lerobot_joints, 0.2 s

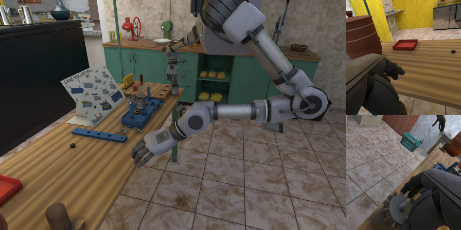R joints -19 65 61 109 -84 -128, 180 -625 98, -3 1 -100, 3 100 0, 80, tips 15 -1 125, 25 94 125, 5 94 125, -11 40 66, -27 38 59. L joints -51 14 135 0 -34 46, 259 279 175, 25 -35 -90, -91 -39 -10, 96, tips 15 12 123, 26 -105 124, 5 -106 125, -16 -106 122, -40 -102 103. Torso joints 562. Base. Camera 175 870 645, 1 -88 -48, -100 -2 1
{"right_j1.pos": -18.9, "right_j2.pos": 64.5, "right_j3.pos": 61.0, "right_j4.pos": 108.6, "right_j5.pos": -83.6, "right_j6.pos": -127.5, "right_grip.pos": 83, "right_thumb_x.pos": 14.8, "right_thumb_y.pos": -0.6, "right_thumb_z.pos": 124.5, "right_index_x.pos": 24.8, "right_index_y.pos": 93.8, "right_index_z.pos": 125.3, "right_middle_x.pos": 5.0, "right_middle_y.pos": 94.2, "right_middle_z.pos": 125.2, "right_ring_x.pos": -11.3, "right_ring_y.pos": 39.9, "right_ring_z.pos": 66.0, "right_little_x.pos": -27.1, "right_little_y.pos": 37.8, "right_little_z.pos": 59.1, "left_j1.pos": -51.3, "left_j2.pos": 14.2, "left_j3.pos": 134.9, "left_j4.pos": 0.2, "left_j5.pos": -34.3, "left_j6.pos": 45.6, "left_grip.pos": 100, "left_thumb_x.pos": 15.0, "left_thumb_y.pos": 12.0, "left_thumb_z.pos": 123.1, "left_index_x.pos": 25.9, "left_index_y.pos": -105.5, "left_index_z.pos": 124.4, "left_middle_x.pos": 5.0, "left_middle_y.pos": -106.2, "left_middle_z.pos": 125.3, "left_ring_x.pos": -16.1, "left_ring_y.pos": -106.3, "left_ring_z.pos": 121.7, "left_little_x.pos": -39.7, "left_little_y.pos": -102.0, "left_little_z.pos": 103.2, "t1.pos": 562.2, "forward.pos": 0.0, "left.pos": 0.0, "turn_left.pos": 0.0}

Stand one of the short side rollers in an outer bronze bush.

{"right_j1.pos": -19.0, "right_j2.pos": 64.6, "right_j3.pos": 61.1, "right_j4.pos": 108.7, "right_j5.pos": -83.4, "right_j6.pos": -127.5, "right_grip.pos": 77, "right_thumb_x.pos": 14.8, "right_thumb_y.pos": 3.4, "right_thumb_z.pos": 124.5, "right_index_x.pos": 24.8, "right_index_y.pos": 88.8, "right_index_z.pos": 125.3, "right_middle_x.pos": 5.0, "right_middle_y.pos": 89.2, "right_middle_z.pos": 125.2, "right_ring_x.pos": -11.5, "right_ring_y.pos": 39.9, "right_ring_z.pos": 65.3, "right_little_x.pos": -27.3, "right_little_y.pos": 37.7, "right_little_z.pos": 59.1, "left_j1.pos": -51.3, "left_j2.pos": 14.2, "left_j3.pos": 134.8, "left_j4.pos": 0.2, "left_j5.pos": -34.3, "left_j6.pos": 45.6, "left_grip.pos": 100, "left_thumb_x.pos": 15.0, "left_thumb_y.pos": 12.0, "left_thumb_z.pos": 123.1, "left_index_x.pos": 25.9, "left_index_y.pos": -105.4, "left_index_z.pos": 124.4, "left_middle_x.pos": 5.0, "left_middle_y.pos": -106.2, "left_middle_z.pos": 125.3, "left_ring_x.pos": -16.1, "left_ring_y.pos": -106.3, "left_ring_z.pos": 121.7, "left_little_x.pos": -39.7, "left_little_y.pos": -102.0, "left_little_z.pos": 103.2, "t1.pos": 562.2, "forward.pos": 0.1, "left.pos": -0.1, "turn_left.pos": 0.0}
